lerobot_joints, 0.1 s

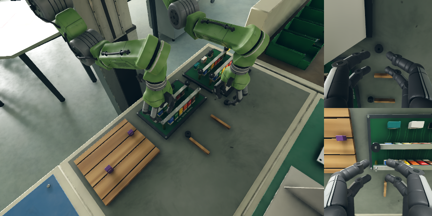R joints -7 -31 58 86 117 151 34, 396 -159 974, 0 0 -100, -1 100 0, 32, tips 18 -24 146, 18 24 146, -18 24 146, -18 -24 146. L joints -13 5 36 61 47 -130 -121, 527 95 925, -1 0 -100, 100 -1 -1, 32, tips 18 24 147, 18 -24 147, -18 -23 146, -18 24 146. Torso joints 828. Base. Camera 661 -378 1492, -43 37 -82, 73 68 -7
{"right_j1.pos": -7.2, "right_j2.pos": -31.0, "right_j3.pos": 58.3, "right_j4.pos": 86.5, "right_j5.pos": 117.4, "right_j6.pos": 150.7, "right_j7.pos": 34.2, "right_grip.pos": 26, "right_thumb_x.pos": 18.5, "right_thumb_y.pos": -24.3, "right_thumb_z.pos": 146.3, "right_index_x.pos": 18.4, "right_index_y.pos": 24.0, "right_index_z.pos": 146.5, "right_middle_x.pos": -18.4, "right_middle_y.pos": 23.8, "right_middle_z.pos": 146.4, "right_ring_x.pos": -18.4, "right_ring_y.pos": -23.6, "right_ring_z.pos": 146.4, "left_j1.pos": -12.8, "left_j2.pos": 5.3, "left_j3.pos": 36.2, "left_j4.pos": 61.4, "left_j5.pos": 47.2, "left_j6.pos": -130.1, "left_j7.pos": -120.9, "left_grip.pos": 25, "left_thumb_x.pos": 18.5, "left_thumb_y.pos": 23.7, "left_thumb_z.pos": 146.9, "left_index_x.pos": 18.4, "left_index_y.pos": -23.8, "left_index_z.pos": 146.7, "left_middle_x.pos": -18.4, "left_middle_y.pos": -23.5, "left_middle_z.pos": 146.3, "left_ring_x.pos": -18.4, "left_ring_y.pos": 23.9, "left_ring_z.pos": 146.5, "t1.pos": 827.8, "forward.pos": 0.0, "left.pos": 0.0, "turn_left.pos": 0.0}

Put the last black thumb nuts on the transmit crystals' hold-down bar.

{"right_j1.pos": -7.9, "right_j2.pos": -30.7, "right_j3.pos": 61.3, "right_j4.pos": 81.6, "right_j5.pos": 121.2, "right_j6.pos": 146.0, "right_j7.pos": 13.3, "right_grip.pos": 25, "right_thumb_x.pos": 18.4, "right_thumb_y.pos": -24.2, "right_thumb_z.pos": 145.5, "right_index_x.pos": 18.4, "right_index_y.pos": 23.3, "right_index_z.pos": 145.9, "right_middle_x.pos": -18.4, "right_middle_y.pos": 23.0, "right_middle_z.pos": 146.5, "right_ring_x.pos": -18.4, "right_ring_y.pos": -22.9, "right_ring_z.pos": 146.5, "left_j1.pos": -13.0, "left_j2.pos": 5.4, "left_j3.pos": 34.4, "left_j4.pos": 62.0, "left_j5.pos": 44.8, "left_j6.pos": -126.9, "left_j7.pos": -122.7, "left_grip.pos": 25, "left_thumb_x.pos": 18.4, "left_thumb_y.pos": 23.7, "left_thumb_z.pos": 147.0, "left_index_x.pos": 18.4, "left_index_y.pos": -23.8, "left_index_z.pos": 146.7, "left_middle_x.pos": -18.4, "left_middle_y.pos": -23.7, "left_middle_z.pos": 146.4, "left_ring_x.pos": -18.4, "left_ring_y.pos": 24.0, "left_ring_z.pos": 146.4, "t1.pos": 827.8, "forward.pos": -0.2, "left.pos": 0.0, "turn_left.pos": 0.0}
